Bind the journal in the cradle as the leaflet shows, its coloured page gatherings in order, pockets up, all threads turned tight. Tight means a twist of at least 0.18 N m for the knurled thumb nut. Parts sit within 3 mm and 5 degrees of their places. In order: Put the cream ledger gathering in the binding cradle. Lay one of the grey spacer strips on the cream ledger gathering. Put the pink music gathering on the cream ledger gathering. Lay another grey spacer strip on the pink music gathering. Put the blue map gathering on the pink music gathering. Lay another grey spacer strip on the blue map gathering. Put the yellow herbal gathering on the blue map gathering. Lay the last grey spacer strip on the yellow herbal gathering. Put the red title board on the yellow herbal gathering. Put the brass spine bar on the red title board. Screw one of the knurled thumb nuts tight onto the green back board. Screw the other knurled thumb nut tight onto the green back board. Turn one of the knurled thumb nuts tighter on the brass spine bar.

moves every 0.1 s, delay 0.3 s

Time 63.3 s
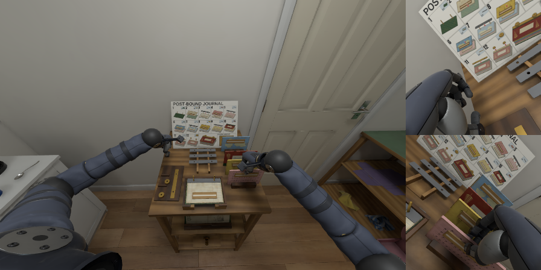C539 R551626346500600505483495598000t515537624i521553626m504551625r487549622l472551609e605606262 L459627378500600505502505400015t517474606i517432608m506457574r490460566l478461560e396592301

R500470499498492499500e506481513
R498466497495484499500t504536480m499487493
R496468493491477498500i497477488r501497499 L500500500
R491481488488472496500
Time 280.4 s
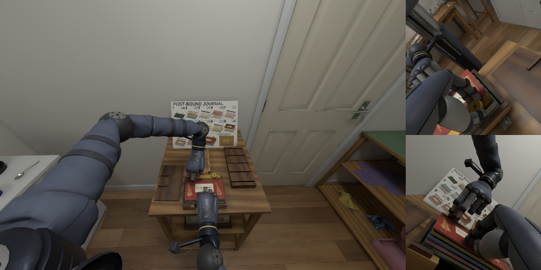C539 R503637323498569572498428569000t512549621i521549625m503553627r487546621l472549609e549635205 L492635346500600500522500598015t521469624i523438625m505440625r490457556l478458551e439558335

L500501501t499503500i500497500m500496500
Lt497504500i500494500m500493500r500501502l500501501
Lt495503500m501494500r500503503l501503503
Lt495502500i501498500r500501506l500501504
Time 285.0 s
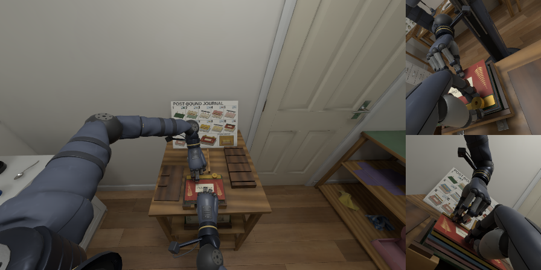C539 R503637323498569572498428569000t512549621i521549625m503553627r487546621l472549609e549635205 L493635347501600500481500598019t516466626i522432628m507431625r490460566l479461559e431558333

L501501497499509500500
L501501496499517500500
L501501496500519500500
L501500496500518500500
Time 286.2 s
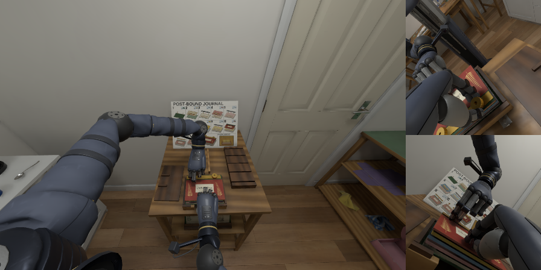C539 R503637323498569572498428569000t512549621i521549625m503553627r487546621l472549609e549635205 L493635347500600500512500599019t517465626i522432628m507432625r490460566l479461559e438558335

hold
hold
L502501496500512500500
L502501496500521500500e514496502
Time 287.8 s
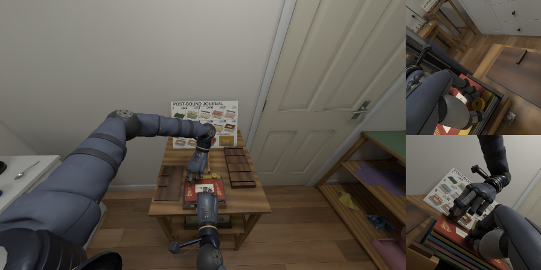C539 R502637323498569572498428569000t512549621i521549625m503553627r487546621l472549609e549635205 L493635346500600500541500591026t516470626i522430628m507429625r490460566l479461559e444557336

L499500503498458500500t500500499i502505499m500504500
L499500502498459499500i501504499m500506500e462502489
L498500501497459498500t500498500m500506500
L498500501497461498500e463498486
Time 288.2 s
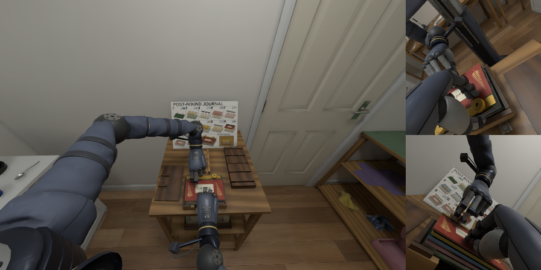C539 R502638323498569572498428569000t512549621i521549625m503553627r487546621l472549609e549635205 L493636346500600496484504599037t515477625i523427626m507424625r490460566l479461559e435559334

L499500501499476499500i500501500
L500500500500492499500
L501500500
hold
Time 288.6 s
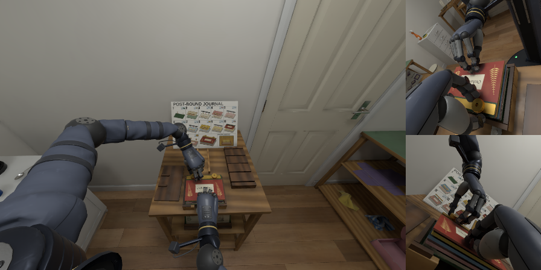C539 R503637323498569572498428569000t512549621i521549625m503553627r487546621l472549609e550635205 L492635347505600494433508573030t515475624i524430626m507431625r490460566l479461559e419559329

hold
L500501500
L500502500
hold
hold
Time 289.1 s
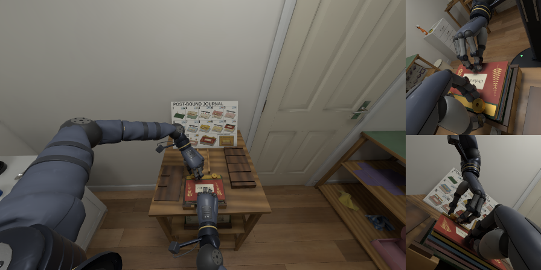C539 R503637323498569572498428569000t512549621i521549625m503553627r487546621l472549609e549635205 L492635347506600494431508572029t515475625i523431626m507431625r490460566l479461559e417559328

hold
Lt501483499i498508500
Lt504469491i498516495
Lt505467488i498516495
Lt507463481i498516494
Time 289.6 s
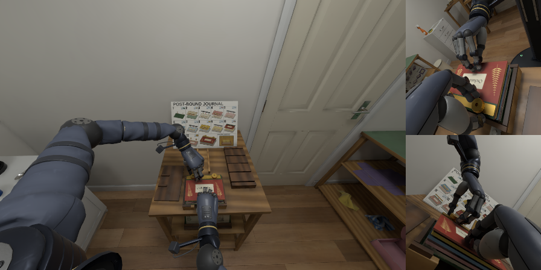C539 R503637323498569572498428569000t512549621i521549625m503553627r487546621l472549609e549635205 L492636347506600494431508572029t515475625i523431626m507431625r490460566l479461559e417559328

Lt507463480
Lt506463479
Lt506464479
Li499519494
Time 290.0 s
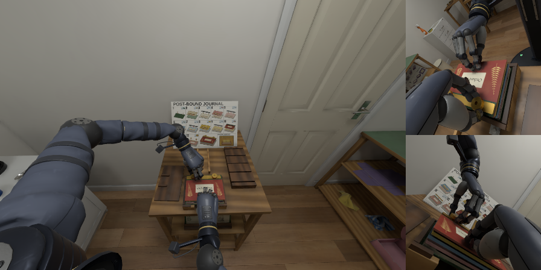C539 R503637323498569572498428569000t512549621i521549625m503553627r487546621l472549609e550635205 L492636347506600495431508572019t515465624i522432626m507431625r490460566l479461559e417559328

hold
hold
L504499498500509501500
L504499498500518501500
L504500498500521500500
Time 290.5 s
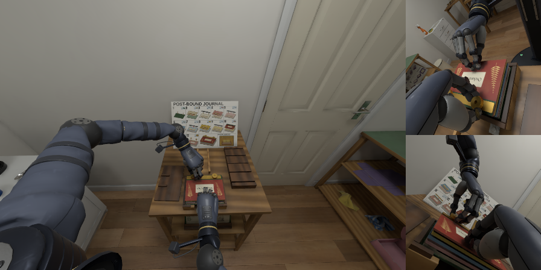C539 R503637323498569572498428569000t512549621i521549625m503553627r487546621l472549609e550635205 L492636347506600495431508572017t514463623i524431626m507430625r490460566l479461559e417559328

L504500498500521500500m500499501
L504499497500522500500t504467481m500498501
L503499497499521501500t502467481i498522493m500497501e523498507
L503500497499513501500
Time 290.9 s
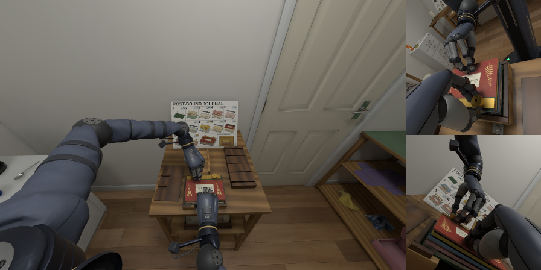C539 R503637322498569572498428569000t512549621i521549625m503553627r487546621l472549609e549635205 L492636348505600494450508586016t517462622i523429626m506432625r490460566l479461559e422560330

Lt500468481
L501499496
hold
hold
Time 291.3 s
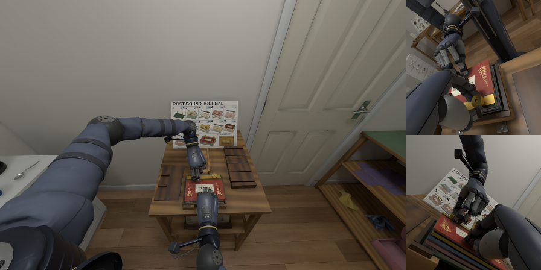C539 R502637322498569572498428569000t512549621i521549625m503553627r487546621l472549609e549635205 L493636348503600492470508595017t519462622i523428626m506432625r490460566l479461559e430560333

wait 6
Rt503499500i500496498
Ri500496499m501494498
hold
L502499497500504500500
L503499496500520500500
L504500495500536500500e534498507
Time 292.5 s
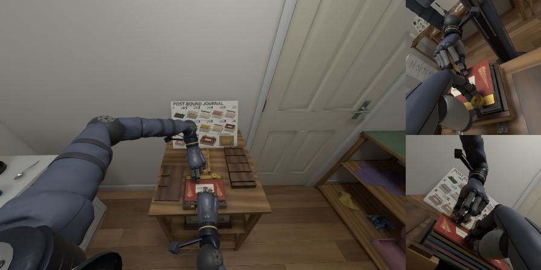C539 R503637322498569572498428569000t512548621i522549625m503553627r487546621l472549609e549635205 L493636348503600492470508595017t518462622i523428626m506431625r490460566l479461559e431560333

Rt504501501i499496498m501494497 L504500495500543500500
L503499494500542501500
L502499495500527501500
hold
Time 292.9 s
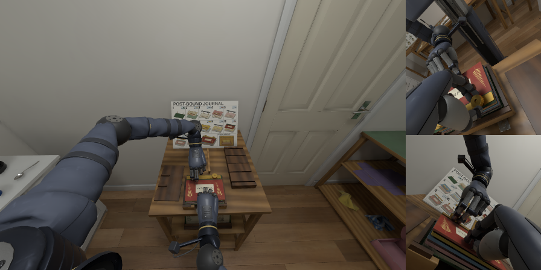C539 R503637323498569572498428569000t512548621i522548625m503552627r487546621l472549609e550635205 L493636348501600492497508600018t518461622i523428626m506429626r490460566l479461559e438560334

hold
hold
Lt500476487i498517495
Lt500492497i499506499
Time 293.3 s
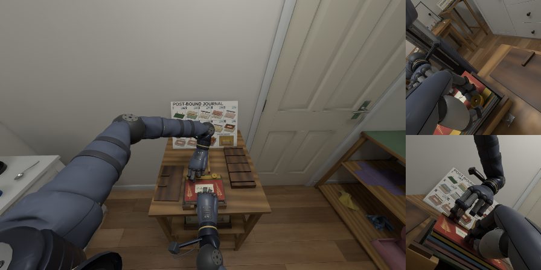C539 R502637322498569572498428569000t512549622i522549625m503553627r487546621l472549609e549635205 L493636347497600493535508593017t519461622i524428626m506429626r490460566l479461559e446560335

Lt500501500i500499500m500499500
Lt500502500i500497500m500498500
Lt500501500i500496500m500496500
Lt499501499i500496500m500496500
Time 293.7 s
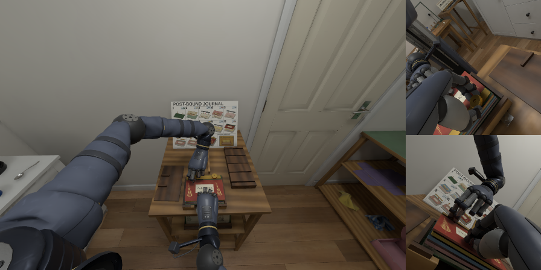C539 R503637322498569572498428569000t512549622i522549625m503553628r487546621l472549609e549635205 L493636347497600493535508593018t518462622i524429626m506429626r490460566l479461559e447560335

Li500499500m500499500
Li500502500m500503500
Lm500503500
L499500499
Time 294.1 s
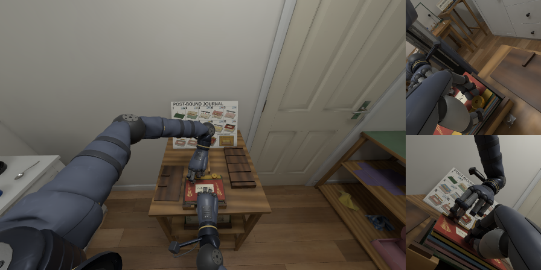C539 R502637323498569572498428569000t512549622i522549625m503553628r487547621l472549609e549635205 L494636346497600493535508593027t519467623i524425626m506425626r490460566l479461559e447560336

hold
L498499498
L498497497t500498499
L499493498t500496499
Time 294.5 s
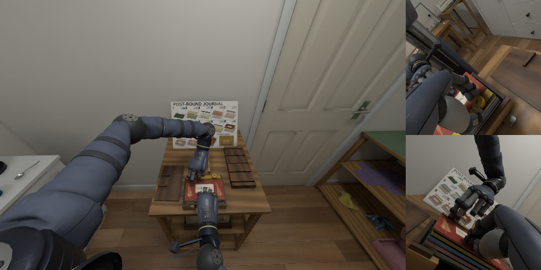C539 R502637323498569572498428569000t512549622i522549625m503553628r487547621l472549609e549635205 L494636346497600493536508593026t518468622i524427626m506428626r490460566l479461559e446560336

L500489498500498500500
L506488499500491500500t501494498e497492500
L513491501500483500500t500499500e499496500
L520495502500473500500t499508502i500501500m500501500e498500500
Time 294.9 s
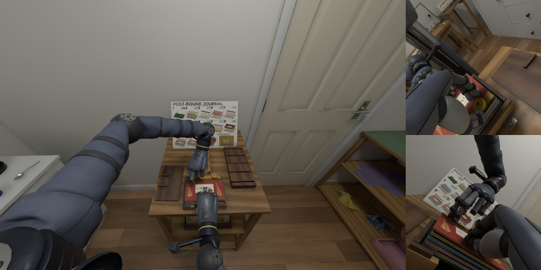C539 R502637323498569572498428569000t512549622i522549625m503553628r487546621l472549609e549635205 L493634345497600493536508593028t517470623i524427626m506428626r490460566l479461559e445559335

L525499502500466500500t498510503i500502500e494503499
L528500502500463499500t498509502e491503499
L528500502500462499500t498505501m500501499
L528500502500462499500t499503500
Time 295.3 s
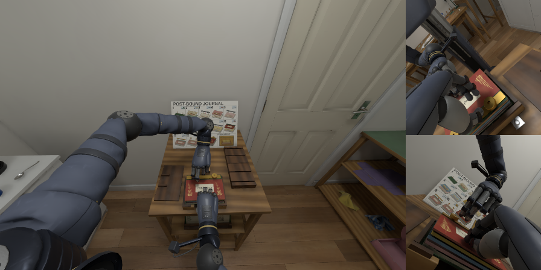C539 R502637323498569572498428569000t512549622i522549625m503553628r487547621l472549609e549635205 L498630346499600492511508599025t517467622i524427626m506428626r490460566l479461559e444558336

L526501502500464499500t499502500
L520504501500472500500e489498498
L514508501500482500500
L507510501500491499500
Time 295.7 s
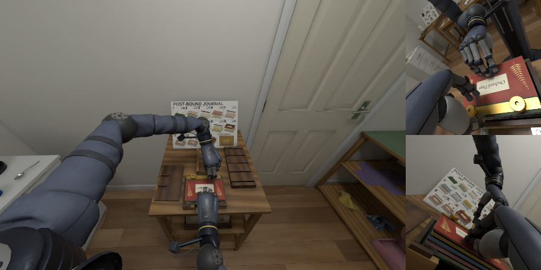C539 R503637323498569572498428569000t512549622i522549625m503553628r487547621l472549609e549635205 L511630346503600493456508589032t515476624i524429626m506429625r490460566l479461559e439559335

L502511500
L500507500
L500504500501500500500
hold
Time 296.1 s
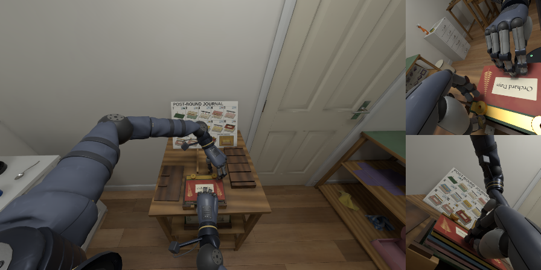C539 R502637323498569572498428569000t512549622i522549625m503553628r487547621l472549609e549635205 L517633347505600494431508572033t515477624i524429626m506429625r490460566l479461559e437560335

hold
hold
Lt501487500i497508500
Lt503477497i497516495
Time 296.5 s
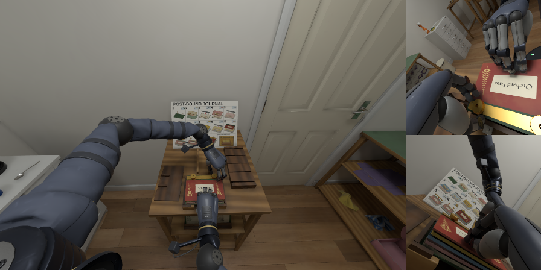C539 R503637323498569572498428569000t512549622i522549625m503553628r487547621l472549609e549635205 L518636347506600495431508572033t515477624i524429626m506429625r490460566l479461559e437561334

Lt503477496i498516495
Lt503473493i499516494
Lt503469490i499516494
Lt503467487
Lt503466487
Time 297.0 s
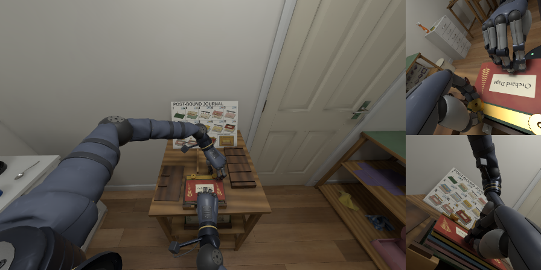C539 R503637323498569572498428569000t512549622i522549625m503553628r487547621l472549609e549635205 L517636347506600495431508572022t516469625i523435625m506429625r490460566l479461559e437561334

hold
hold
hold
hold
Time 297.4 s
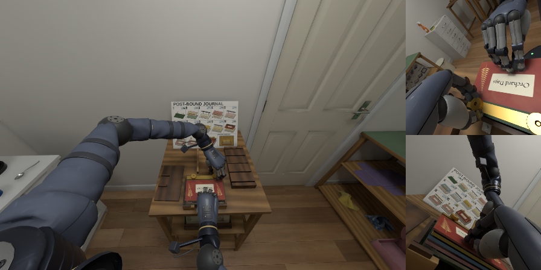C539 R503637323498569572498428569000t512549622i522549625m503553628r487547621l472549609e550635205 L517636347505600495430507572020t514466625i524434625m506429625r490460566l479461559e437561334

L504500498499515499500
L504500498499530500500
L505500498500535500500e541504504
L505500497500533500500e539501502
L504500497499521500500e527500500
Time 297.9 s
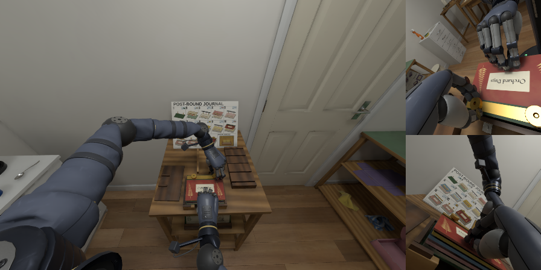C539 R503637323498569572498428569000t512549622i522549625m503553628r487547621l472549609e550635205 L517636348505600494442508581019t515464625i524433625m506429625r490460566l479461559e439562335

Le513500500
hold
hold
L506500496499514500500
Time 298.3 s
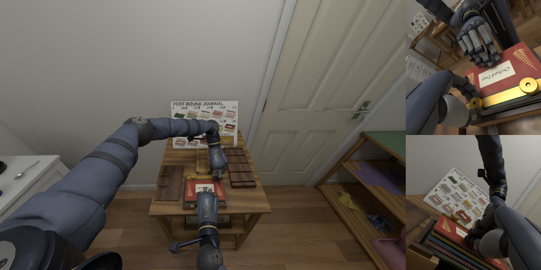C539 R503637323498569572498428569000t512549622i522549625m503553628r487547621l472549609e549636205 L517636348502600493475508597018t516464625i524432625m506429625r490460566l479461559e453563335

L507499495499526500500
L507499495499519500500
L506500495
L505500495500502499500
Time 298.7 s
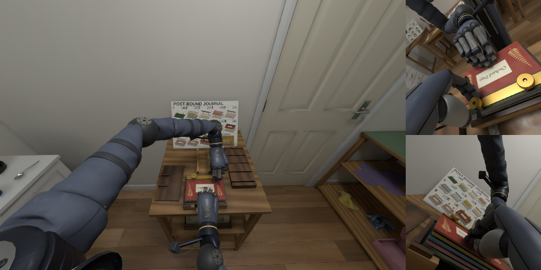C539 R503637323498569572498428569000t512549622i522549625m503553628r487547621l472549609e550635205 L518635348501600492489508599018t518463625i524432625m506429625r490460566l479461559e457563335

hold
hold
L505500495499514500500
L506500494499525500500
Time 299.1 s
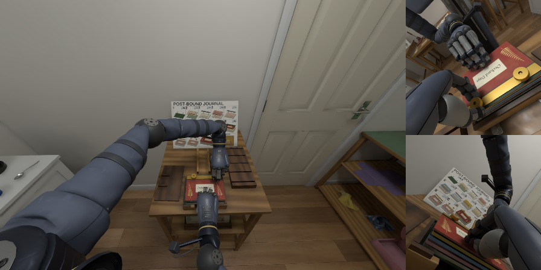C539 R503637323498569572498428569000t512549622i522549625m503553628r487547621l472549609e550635205 L518635348500600493500507600018t520464625i524432625m506429625r490460566l479461559e462564335

L507500493499519499500
hold
L506499494
L506499494499501500500
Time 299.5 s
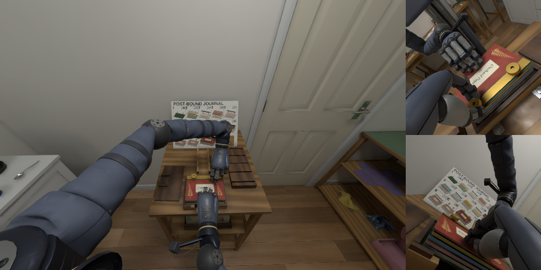C539 R503637323498569572498428569000t512549622i522549625m503553628r487546621l472549609e550635205 L518635347498600493521507598017t522463625i524434625m506429625r490460566l479461559e467564334

hold
hold
Lt496478491i498513496
L505500494t499492498i499504499
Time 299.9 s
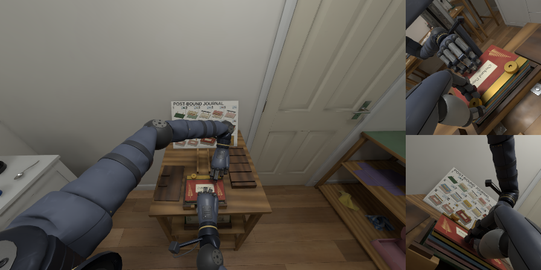C539 R503637323498569572498428569000t512549622i522549625m503553628r487546621l472549609e550635205 L518635347497600493524507597016t522463625i524434625m506429625r490460566l479461559e468564333

L504500494t500501500i500499500m500499500
L503500495499498499500t499502500i500498500m500497500e499498501
L502500497499486499500t498501499i500496500m500496500e489499503
L501500499499473500500t498501499i500496500m500495500
L500501500500468500500t493509498i500496500m500497500
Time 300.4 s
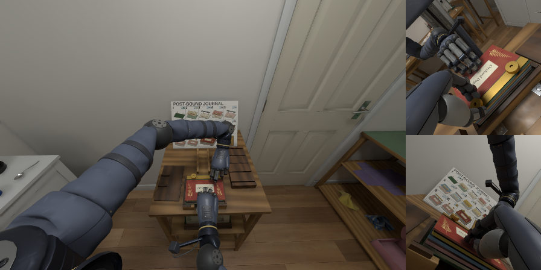C539 R503637323498569572498428569000t512549622i522549625m503553628r487547621l472549609e549635205 L518635347498600493524508597021t525467626i524433625m506429625r490460566l479461559e468564334

L500500501500467499500t491509498i500499500m500501500e464498503
L500499501500467499500t490508498i500502500m500504500
L499499502500467500500t495502500m500506501
L499500502500467500500t499498500m500505500e464494498
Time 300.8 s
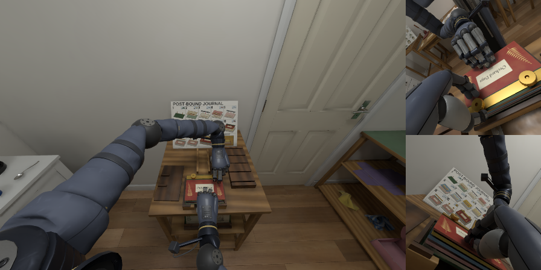C539 R503637323498569572498428569000t512549622i522549625m503553628r487547621l472549609e549635205 L518636347501600492485508599032t521473625i524429625m506424625r490460566l479461559e459564335

L499500501500469499500t501497501
L499500501500481499500
hold
hold
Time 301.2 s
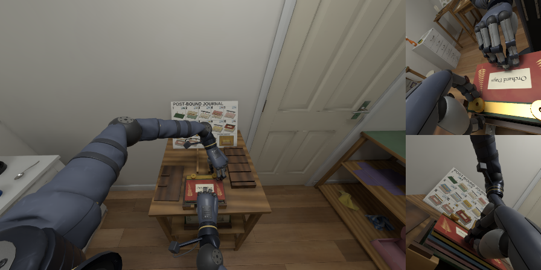C539 R503637323498569572498428569000t512549622i522549625m503553628r487547621l472549609e549636205 L518636347505600494439507579032t514477624i524431625m507429626r490460566l479461559e443563335

hold
L500500500t501492500i497507501
Lt503475496i497515496
Lt503475495i498516494
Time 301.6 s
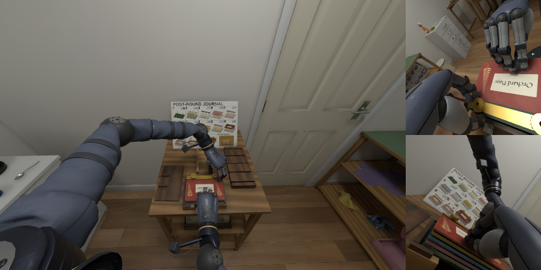C539 R502638323498569572498428569000t512549622i522549625m503553628r487547621l472549609e549635205 L518636348506600494431508572030t515475625i524431625m506431625r490460566l479461559e437562334

Lt504472492i499516494
Lt506467487
Lt507466486
Lt507466485
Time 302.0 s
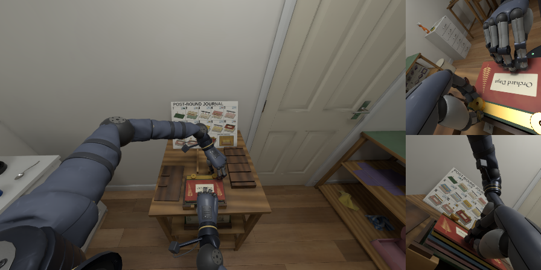C539 R503638323498569572498428569000t512549622i522549625m503553628r487547621l472549609e549635205 L518636348506600495431508572020t514467625i522434625m506431625r490460566l479461559e437562334

Lt508468486i499519494
hold
hold
L501500497499513500500
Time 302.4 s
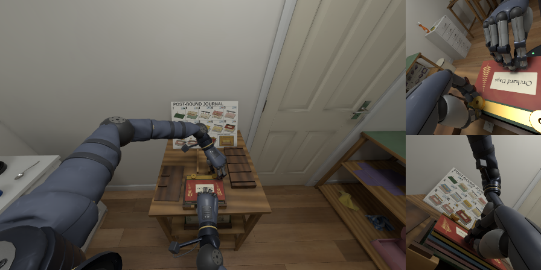C539 R503638323498569572498428569000t512549622i522549625m503553628r487547621l472549609e549635205 L518636348506600495431508572016t512462624i523432625m506431625r490460566l479461559e438562334

L502500497499526500500
L503500497500532500500e538504504
L503500497500530501500
L502500497500519501500
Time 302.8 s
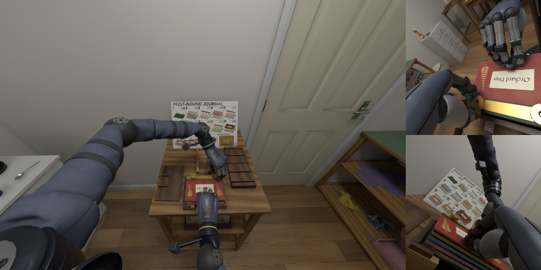C539 R503638323498569572498428569000t512549622i522549625m503553628r487547621l472549609e549635205 L518636348506600494440508580016t512462624i524432626m506431625r490460566l479461559e440563335

L499500498
L496499502500502500500t506490494
Lt506491494
hold
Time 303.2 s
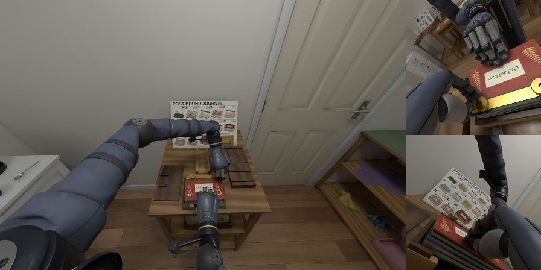C539 R502637323497569572499428569000t512549622i522549625m503553628r487547621l472549609e548635205 L519635347503600492470508595000t515440616i524439624m506431625r490460566l479461559e452564336

Lt503510503i500497501m500504500
L496498503t500532509i500490501m500499500
L496496503t501534509m500499500
L496496503500497500500t500543509i500495500
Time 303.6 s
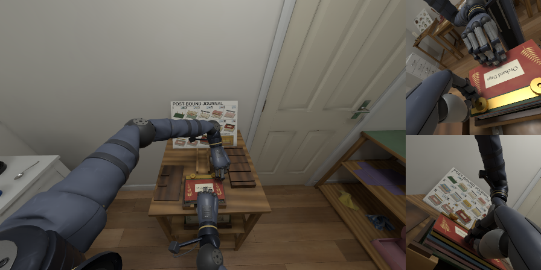C539 R502637323498569572499428569000t512549622i522549625m503553628r487547621l472549609e549635205 L519635347503600492471508595000t515439615i524438624m506431625r490460566l479461559e453564336

L495497505501493501500t502543507
L495500503500488501500t501537503i500501500e485493500
L496500501500483500500t500513501
L497498500500480500500t499492500
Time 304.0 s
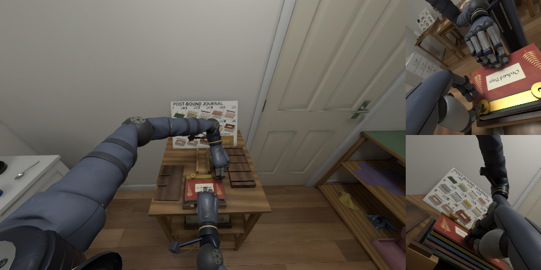C539 R503637323498569572499428569000t512549622i522549625m503553628r487547621l472549609e549636206 L519632348503600492468508594020t515465622i524430625m506431625r490460566l479461559e452563336

L498498499500480499500t499485500
L499499500500485499500
L500500500500490500500t500494500
hold
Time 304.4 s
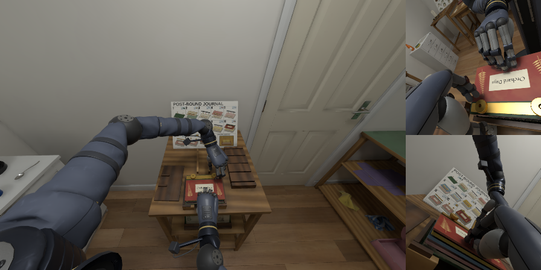C539 R503637323498569572498428569000t512549622i522549625m503553628r487546621l472549609e549635205 L517633348504600493445508583040t515485625i524430625m506431625r490460566l479461559e444561336

hold
hold
hold
L499502501
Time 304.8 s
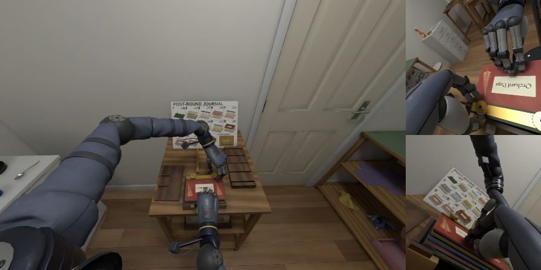C539 R503637323498569572498428569000t512549622i522549625m503553628r487546621l472549609e549635205 L517633348505600494435508575031t515476624i524430625m506431625r490460566l479461559e438561335

L499503501
L500505500
L500507500
L500506500
L500504500
hold
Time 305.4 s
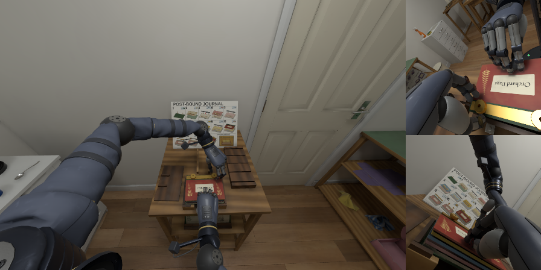C539 R503637323498569572498428569000t512549622i522549625m503553628r487546621l472549609e549635205 L517634348505600494435508575031t515476624i524430625m506431625r490460566l479461559e438561335

hold
hold
Lt501485500i498508501
Lt503475496i498516495
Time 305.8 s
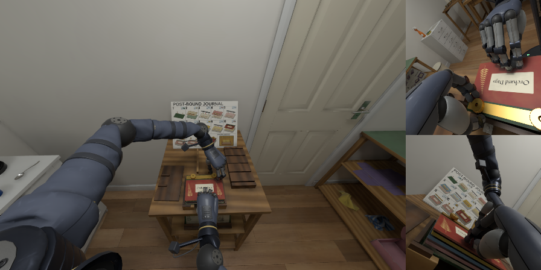C539 R503637323498569572498428569000t512549622i522549625m503553628r487546621l472549609e549635205 L517636348505600494435508575031t515476624i524430625m506431625r490460566l479461559e438563335

Lt503476495i498516495
Lt504469489i498516494
L501500500t505465486i498516494
hold
Lt505469487i499519493
